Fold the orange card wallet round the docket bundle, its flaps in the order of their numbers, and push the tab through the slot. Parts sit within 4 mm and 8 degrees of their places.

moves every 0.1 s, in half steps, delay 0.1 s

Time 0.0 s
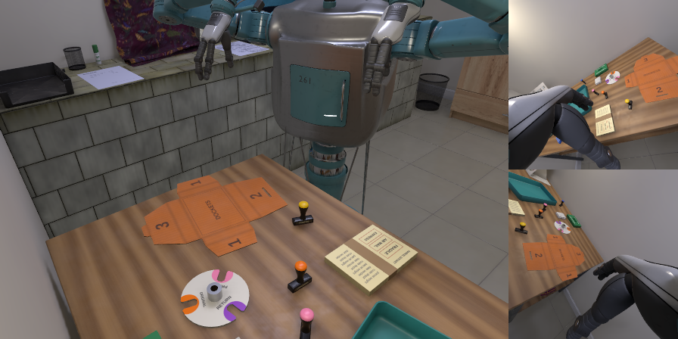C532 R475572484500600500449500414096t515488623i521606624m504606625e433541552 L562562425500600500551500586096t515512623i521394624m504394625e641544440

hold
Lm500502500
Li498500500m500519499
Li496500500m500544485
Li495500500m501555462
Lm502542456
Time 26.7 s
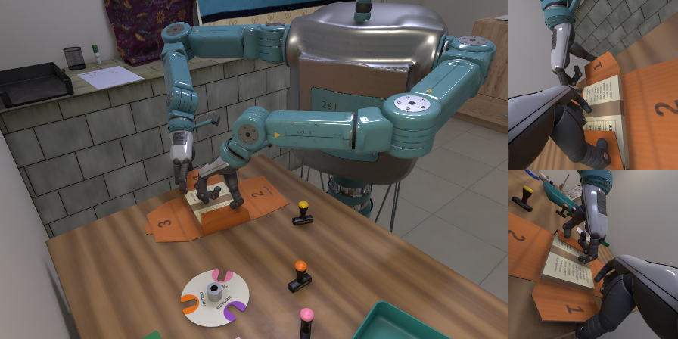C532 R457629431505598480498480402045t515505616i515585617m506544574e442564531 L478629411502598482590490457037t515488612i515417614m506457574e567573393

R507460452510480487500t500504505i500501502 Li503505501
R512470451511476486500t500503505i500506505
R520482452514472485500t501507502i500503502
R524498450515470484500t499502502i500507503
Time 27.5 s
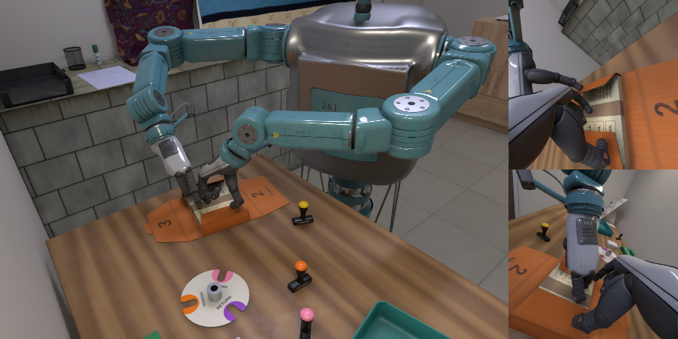C532 R465623413526596506534497406051t515503624i515593625m506544574e439562502 L478629411503598482590489457035t515488612i516420613m506457574e567573393

R507516498504492501500t501499500 Li500499502
Lt500500501
Li501498502
R499508502t499500501 L508520493498500496500i501498502
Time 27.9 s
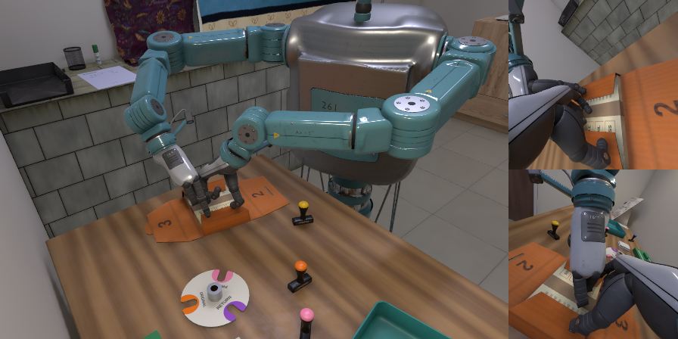C532 R467625412525596512543500410058t517498624i515597625m506544574e440563496 L478629411503598482590490457035t515488612i516420613m506457574e567573393

R499514502 L512500491502498501500t500501500i500498502
R498518503 L521478493505494509500t500499498i500500499
R498520503t498501500 L543462513507490513500t500498499i500503499
L567460537509488512500t500494499i500506498m500500498
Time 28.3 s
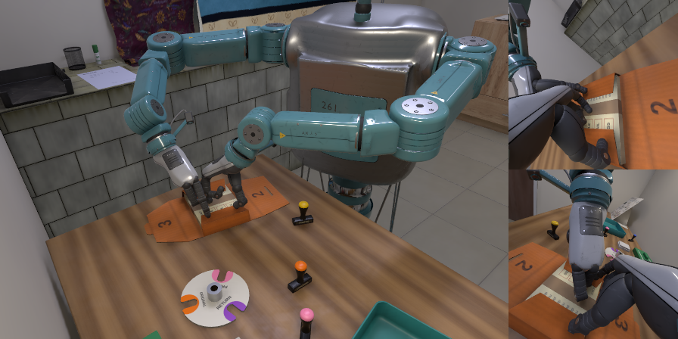C532 R467626412525596512543500410058t517497625i515596626m506544574e440563496 L481627410500599484591494458036t515488612i516418614m506457574e571573389

Rt497501500 L577480560510488510500t500499498i500500498m500500501e562494462
Rt496501500 L572502574510488510500t500498500i500501500m501500500
L567524580508486509500t500494499i500506498m500500498
Ri499501499 L565542576508482506500t500501498i500499497m500499500
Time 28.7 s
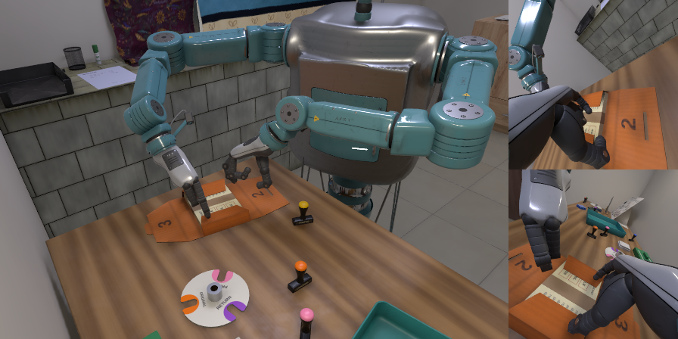C532 R467626412525596512543500410059t517497624i516596626m506544574e440563495 L495622422491599489594505467031t515485610i516421612m506457574e584573381

Rt495501500 L549548554506488505500t501500500i500500499m499500500
L526544528t501496499i501503499m500500498
L510530510t500501500i500499500m500500501
Rt495502500 Lt500498498i500502498m500500499
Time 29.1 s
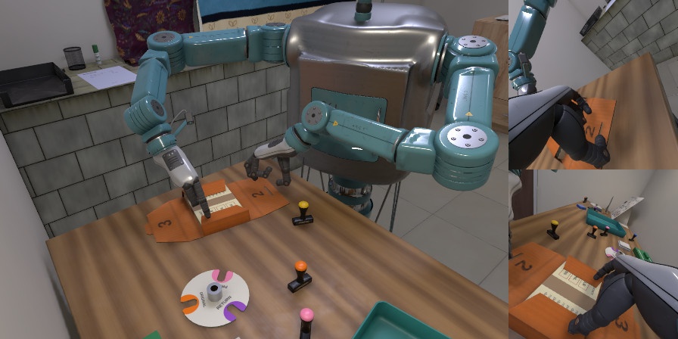C532 R467626411525596512543501410059t517496624i515597625m506544574e440563495 L506631434488599492596510475028t516483610i516423610m506456573e589583382

Lt500496498i500504498m500500497
Rt494502500i499501500 Lm500500497
L498502499t500504500i500496500m500500503
L498510499m500500504
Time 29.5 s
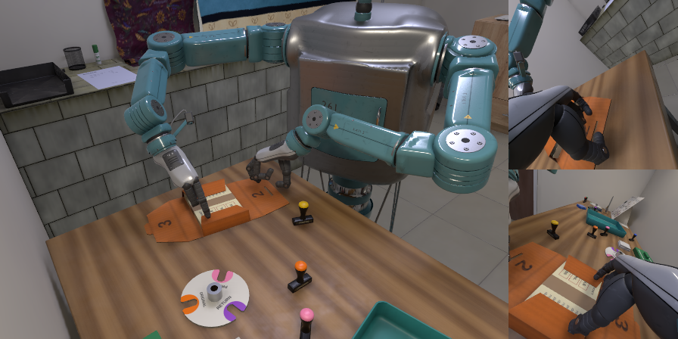C532 R467626412525596512543501410059t517497624i515597625m506544574e440563495 L506633435488599492596510475021t516478608i517428608m506456570e589584382

L497520498t500506500i499494500
L492516497
Rt494502500i500501500 L489506494
L488504493t499501500
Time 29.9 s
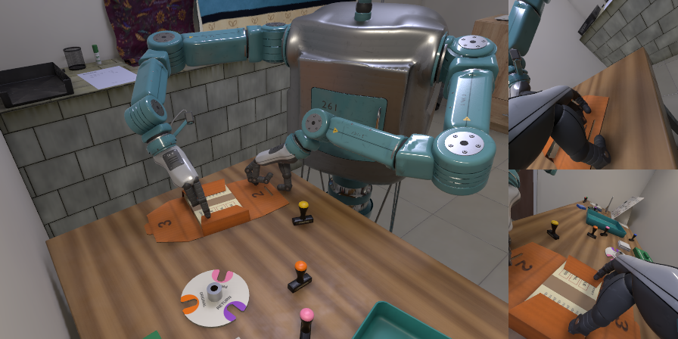C532 R467626412525596512543501410059t517497624i515597625m506544574e440563495 L506635435488599492596510474031t516485607i516422608m506456574e589586383

Rt494501500 L486502492t499500500
L488496493
Rt494501500 L491490493
L492480494
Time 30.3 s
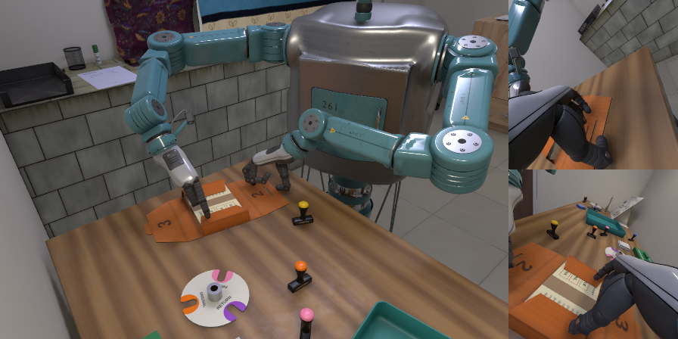C532 R467626412525596512542501409059t516497624i515597625m506544574e440563495 L504634434489599492596509475033t518487608i516421608m506456574e588585383

Rt494502500 L492472494t496498499e494476495
L486466492t495497499e489470494
L480464490500500500500e488470496
L474462488t495497499
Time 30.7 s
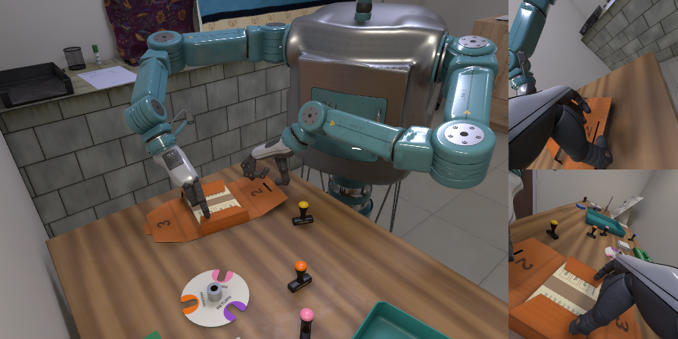C532 R467626411524596512542501409059t515496625i514597625m506544574e440563495 L504629433488599492596509475033t518487608i516421608m506456574e587581382

Rt496502500 L469462484t494496499
R499520507t498502500i501501500 L465466480
Rt500503500 L465472480499500502500i500499501
Rt501503501i501501501 L491482495498502509500
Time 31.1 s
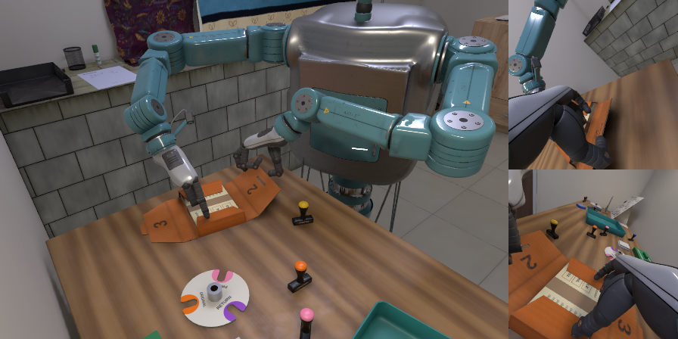C532 R467626411524596512542501409060t511496624i514597625m506544574e440563495 L499621431489599492596509475032t516486608i516421608m506456574e584575382

Rt502503501 L526494512496502515500t496499501i500499502
Rt502503501i501500500 L545516520496502518500
Rt503502501 L547534521498502516500t501502502
Rm500500499 L529528515500500510500t503502501
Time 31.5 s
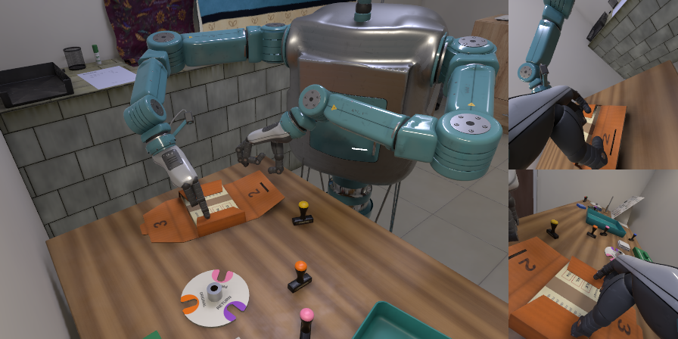C532 R466626411524596512543501410061t512496624i515598626m506544574e440563495 L502620432480597490595517474031t511484608i516420610m506456574e588578380

Ri500499500 L511512506499500504500t504502501
Rt503502500m500500498
Lt501501500
L497504498t500501501i499499501
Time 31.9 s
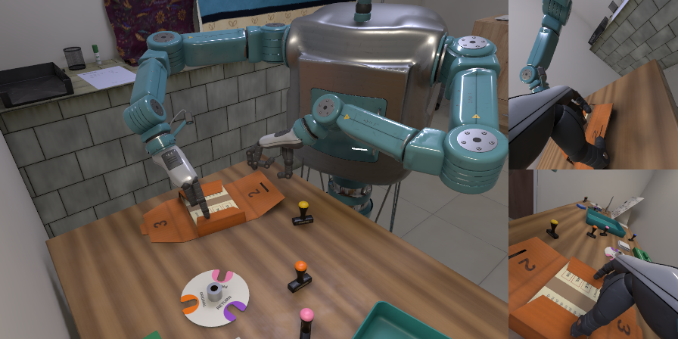C532 R466626411524596512543501410061t512496624i516598625m506544573e440563495 L506623434475596490594522474033t515486610i516420610m506456574e592583380

R501522508 L492526494501502506500
R501524508 L486552489497504513500t500501501i500499501
R502526507 L477542484495504516500t500501501e514532508
L468508483492506514500t500502503i500498503e498504503
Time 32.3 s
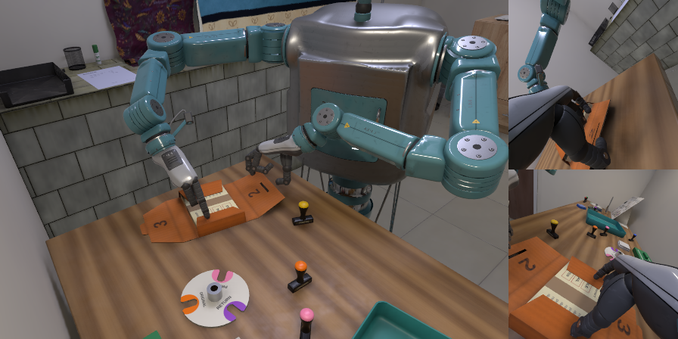C532 R466626411524596512543501410061t512495624i516598625m506544572e440563495 L504629433471595489593526472034t515487610i515419611m506456574e594588381

L467470487489518507500e482456491
L472446494488532499500t500502503i500498503
L469436494486538495500t499502503i500498503
L463440492486540495500t498501503
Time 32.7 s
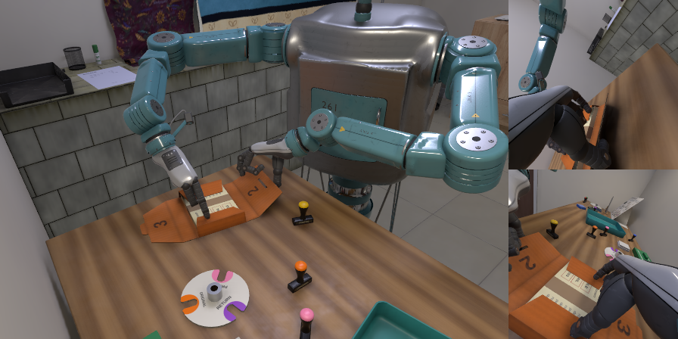C532 R466626411524596512543500410061t513495624i516598626m506544572e440563495 L498625431464592487586528458038t516490613i515417614m506456574e591580380

L460454489488540496500t498502504i500498503
L461464488490538497500i500500501e465398519
L467478487491536498500t499501503i500498503e472438519
L476492489492532501500t499499501i500500501e481490511
